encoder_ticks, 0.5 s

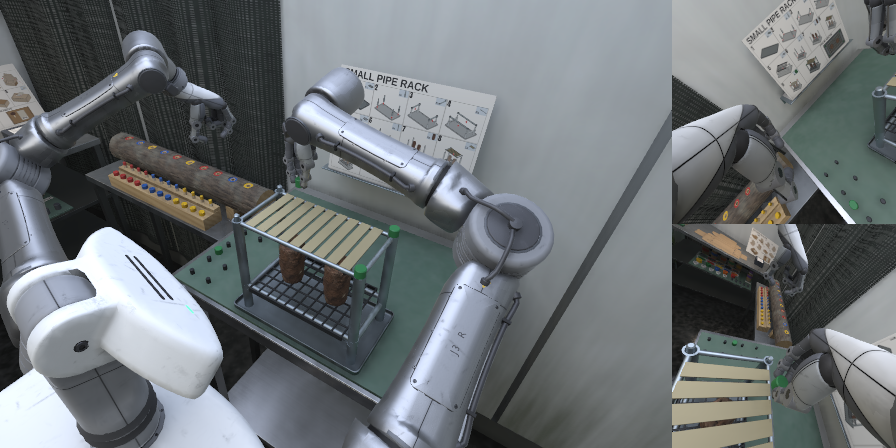R joints 111 32 -63 93 98 -69 29, 574 163 330, -1 -1 -100, 48 88 -1, 12, tips 16 35 134, 26 64 135, 7 64 135, -11 47 60. L joints 74 92 -37 104 99 -83 20, 594 439 338, 0 0 -100, -96 28 0, 20, tips 16 -25 122, 17 -76 124, 7 -47 80, -11 -43 71. Torso joints 661. Base. Camera -1 -262 745, 69 40 -60, 52 -85 4
3307,2414,1329,3102,3164,1258,2378,12,16,35,134,26,64,135,7,64,135,-11,47,60,2893,3091,1631,3233,3173,1101,2275,20,16,-25,122,17,-76,124,7,-47,80,-11,-43,71,661,0,0,2048

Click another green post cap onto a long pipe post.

3347,2313,1304,2988,3140,1275,2391,0,14,48,130,25,57,133,6,57,132,-11,47,60,2896,3090,1631,3233,3173,1099,2277,20,16,-25,122,17,-76,124,7,-47,80,-11,-43,71,660,0,0,2048
